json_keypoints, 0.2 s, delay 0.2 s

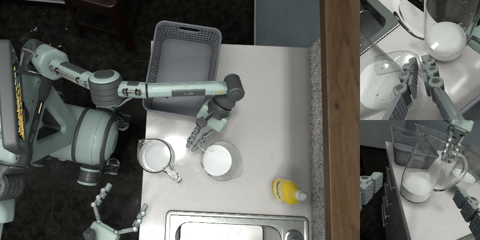R 469 -157 161, 29 92 -25, 96 -27 11, 116. L 634 33 142, -29 -65 -71, -92 39 1, 8. Camera 602 -30 1066, -3 14 -99, 98 20 0
{"right": {"points": [434.3, -268.1, 190.6, 403.9, -139.0, 152.8, 534.0, -175.4, 168.3]}, "left": {"points": [668.6, 110.6, 226.8, 621.3, 38.3, 142.3, 647.5, 27.2, 142.0]}}

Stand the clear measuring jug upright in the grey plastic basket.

{"right": {"points": [419.9, -301.9, 197.0, 388.9, -172.9, 159.1, 519.1, -208.8, 174.6]}, "left": {"points": [624.1, 173.8, 280.9, 591.8, 95.0, 195.7, 611.1, 89.6, 195.8]}}
